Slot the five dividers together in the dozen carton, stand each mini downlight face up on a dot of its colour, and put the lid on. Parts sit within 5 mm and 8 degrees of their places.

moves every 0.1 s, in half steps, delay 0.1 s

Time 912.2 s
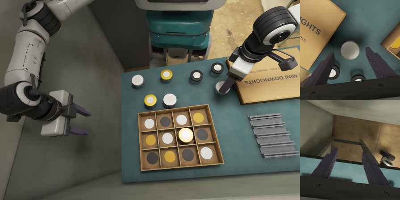C566 R416625279500600500491500600063e398566352 L558632317500600500436500423080e630550331

L532406473e521482536
L530412475
L526424480
L520446486
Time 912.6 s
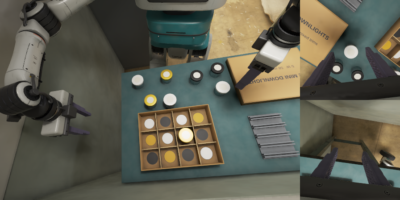C566 R416625279500600500491500600063e398566352 L564612312499600500436499423080e635548339

L512464490
L506482494
hold
hold
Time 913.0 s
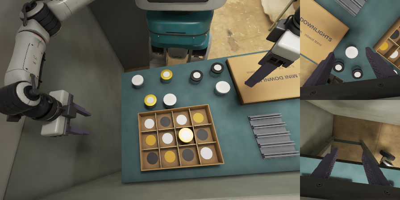C566 R416625279500600500491500600063e398566352 L567606310500600500436500423080e635547340

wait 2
L494516506
L486534512
L476554518
L470570523e486500480
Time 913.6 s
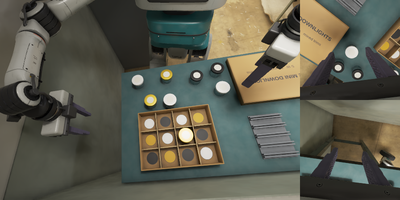C566 R416625279500600500491500600063e398566352 L565609311500600500436500423080e635547339

L466584527e480500472
L465590531
L470586527
L478574518
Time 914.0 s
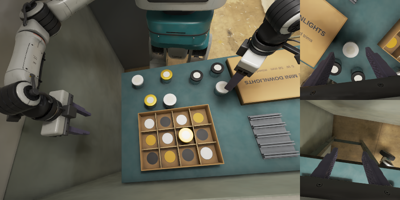C566 R416625279500600500491500600063e398566352 L558627317500600500436500423080e630548333

L488556508
L494538504
L498520502
hold
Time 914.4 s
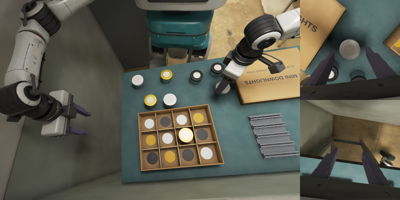C566 R416625279500600500491500600063e398566351 L555640320500600500436500423080e626551327

hold
hold
L504484494
L510466490e512486518
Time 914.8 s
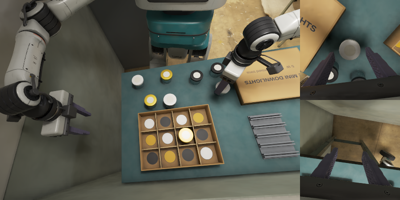C566 R416625279500600500491500600063e398566352 L555641320500600500436500423080e627552327

L518446486e521482530
L524430482
L530414475
L532406473
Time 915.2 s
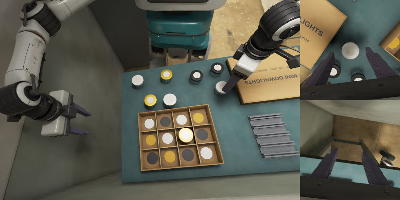C566 R416625279500600500491500600063e398566352 L559627316500600500436500423080e631549333

L530412475
L526426480
L520446484e502484512
L512464490
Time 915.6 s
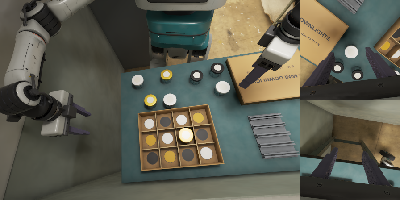C566 R416625279500600500491500600063e398566352 L565609311499600500436499423080e635548340

L506482496
L502494498
hold
hold
L494516506
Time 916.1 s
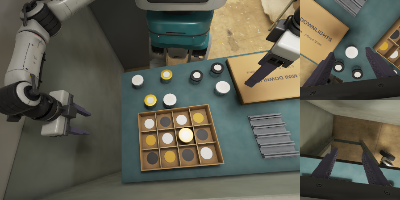C566 R416625279500600500491500600063e398566352 L566606310500600500436500423080e635546341

L486534512
L478554518
L470570523
L466584527
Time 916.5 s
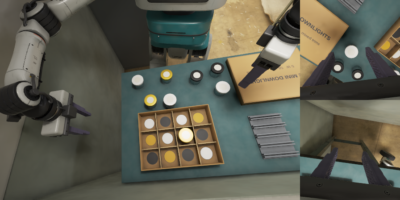C566 R416625279500600500491500600063e398566351 L564613313500600500436500423080e634547339

L464592529e471504462
L470586525
L478572518
L488556510
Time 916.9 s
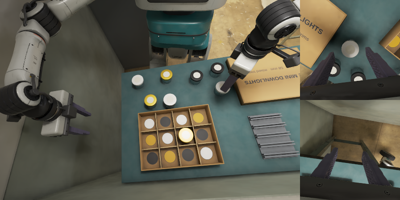C566 R416625279500600500491500600063e398566351 L556632318501600500436501423080e629548331

L494540504
L498520502
hold
hold
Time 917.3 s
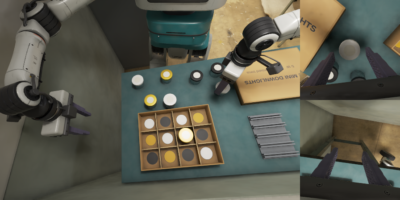C566 R416625279500600500491500600063e398566351 L555641320500600500436500423080e626551327

hold
hold
L506484496
L512468490
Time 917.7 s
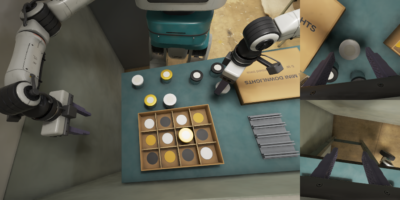C566 R416625279500600500491500600063e398566352 L555640320500600500436500423080e626551327

L518448484
L522430480e523482534
L528414476e523480538
L532406473500500498500
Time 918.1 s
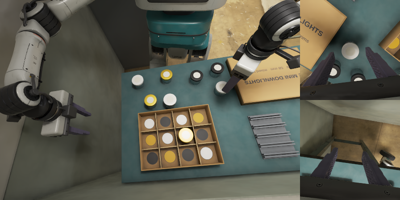C566 R416625279500600500491500600063e398566352 L559627316500600500436500423080e631549333

L530412477
L526424480
L520444484
L512464490
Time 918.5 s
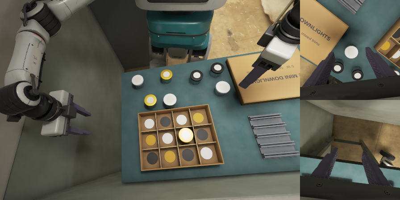C566 R416625279500600500491500600063e398566352 L565609311500600500436500423080e635547339

L506484496
L502494498
hold
hold
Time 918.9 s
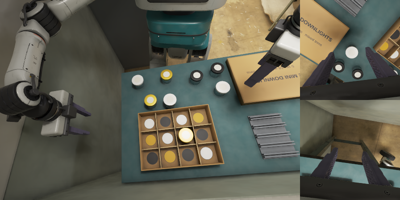C566 R416625279500600500491500600063e398566352 L566606310500600500436500423080e635546340

L494516504
L486534510
L478554518e494502488
L470570525e490500482
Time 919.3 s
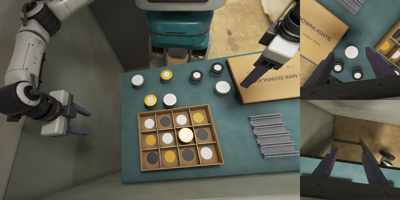C566 R416625279500600500491500600063e398566352 L564611312500600500436500423080e634546339

L466584529e482504472
L464592529e475508462
L470586525e475512462
L480574518e479514468
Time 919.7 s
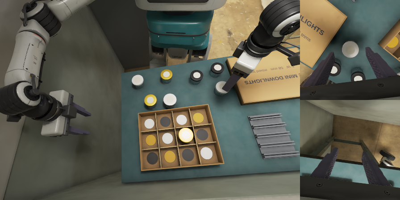C566 R416625279500600500491500600063e398566351 L557629318501600500436501423080e630547333

L488556510
L494540504
L498520502
hold
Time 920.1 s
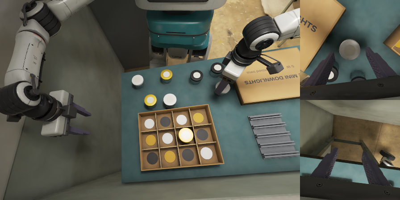C566 R416625279500600500491500600063e398566351 L555641320501600500436501423080e626550327

L500500500
hold
L502498498
L506484496
L510468492
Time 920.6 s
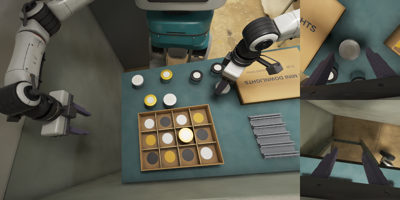C566 R416625279500600500491500600063e398566352 L555641320500600500436500423080e626550327

L516448486
L524430480
L530414475
L532406473e523484538
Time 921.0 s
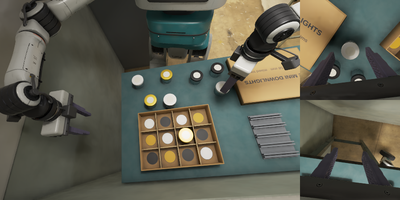C566 R416625279500600500491500600063e398566352 L558630317500600500436500423080e631549333

L530412475e515482530
L526424480e508486520
L518444484
L512464490
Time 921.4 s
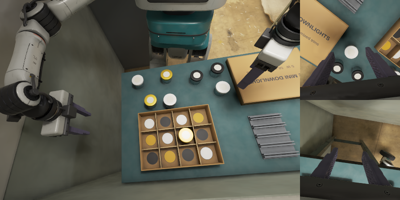C566 R416625279500600500491500600063e398566352 L565611312500600500436500423080e635546340

L506482496
L502494498500500500500
hold
L500502500
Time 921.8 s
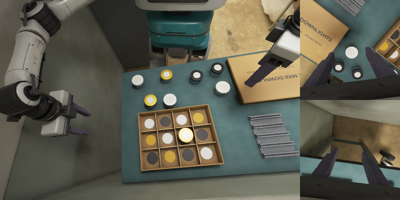C566 R416625279500600500491500600063e398566352 L566606310500600500436500423080e635545341

hold
hold
L494516504
L486534510
L478554518
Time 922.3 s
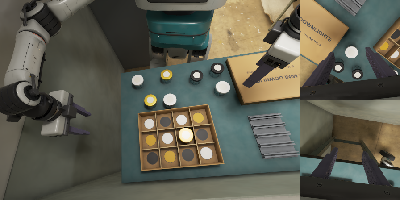C566 R416625279500600500491500600063e398566351 L565608311500600500436500423080e635546340

L470570525
L466584529e482502472
L467590531e475502466
L470584525e475506464
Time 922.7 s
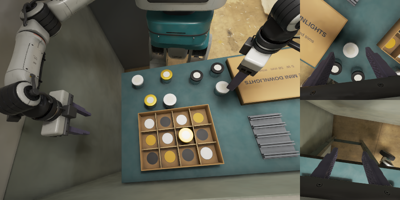C566 R416625279500600500491500600063e398566351 L559625316501600500436500423080e632547335

L478574518
L488556510
L494540506
L498520502e500518494
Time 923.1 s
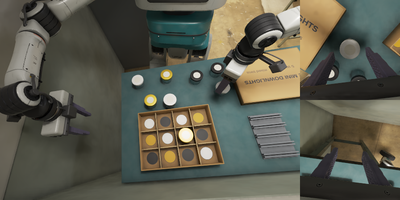C566 R416625279500600500491500600063e398566351 L555639320500600500436500423080e626549328

hold
hold
hold
L504484494
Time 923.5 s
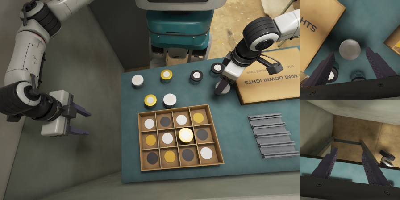C566 R416625279500600500491500600063e398566352 L555641320500600500436500423080e626551327

L512466490
L518446486
L524430482
L528416476
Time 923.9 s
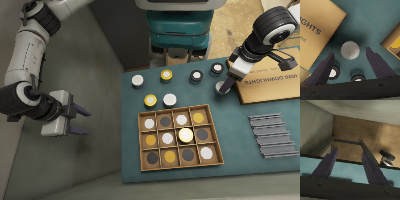C566 R416625279500600500491500600063e398566352 L558632317500600500436500423080e629550331

L532406473
L530412475e514484528
L526426480e506482520
L518444484
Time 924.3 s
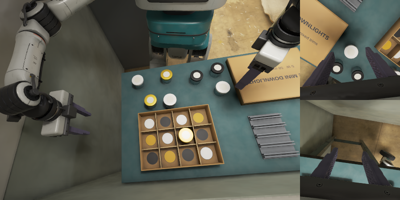C566 R416625279500600500491500600063e398566352 L564613312499600500436499423080e634548339

L512462490
L506482496
hold
hold
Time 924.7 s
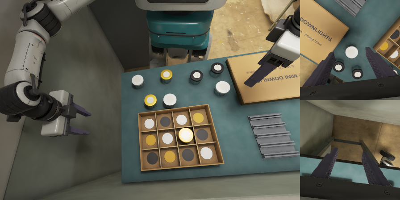C566 R416625279500600500491500600063e398566352 L566606310500600500436500423080e635546340

hold
L494516504
L486534510
L478554518
L470570525
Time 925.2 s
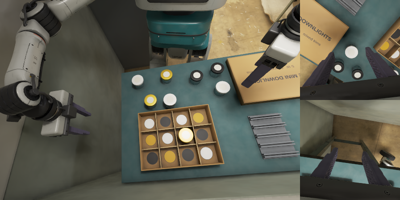C566 R416625279500600500491500600063e398566351 L565609311500600500436500423080e634547339

L466584529e482504472
L466592529e473504464
L472586524
L480574518
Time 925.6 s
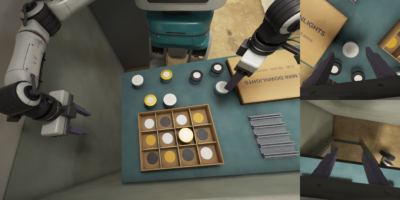C566 R416625279500600500491500600063e398566351 L558627317501600500436501423080e630548333

L488556510
L494538504
L496520500
L500506500
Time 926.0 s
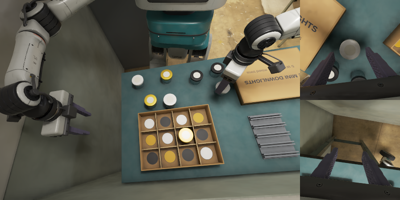C566 R416625279500600500491500600063e398566351 L555640320500600500436500423080e627551327

hold
hold
L504484496
L510466490
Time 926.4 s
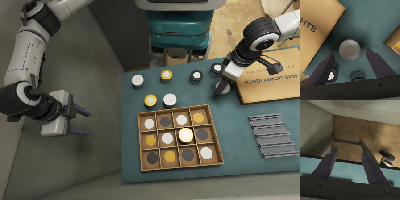C566 R416625279500600500491500600063e398566352 L555641320500600500436500423080e627552327

L518446484
L524430482e525482536
L530414475
L532406473
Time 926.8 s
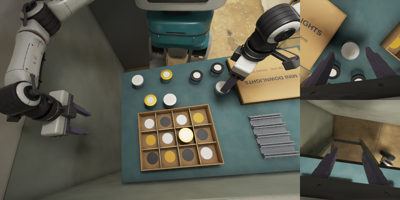C566 R416625279500600500491500600063e398566352 L559630317500600500436500423080e631549333

L530412475
L526426480
L518446486
L512464490
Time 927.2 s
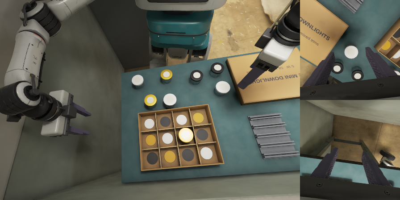C566 R416625279500600500491500600063e398566352 L565611312499600500436499423080e635548340

L506482494
hold
hold
hold
